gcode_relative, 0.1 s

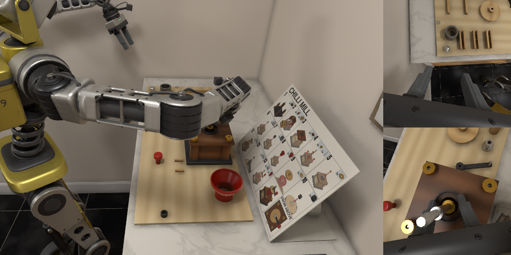R 488 -289 131, 5 50 -87, 100 -9 0, 38. L 505 281 224, 30 -36 -88, -77 -64 0, 52. Camera -112 -866 706, 54 60 -58, 77 -63 6

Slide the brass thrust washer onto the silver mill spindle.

T1 G91 G1 X0.0 Y-1.0 Z2.7
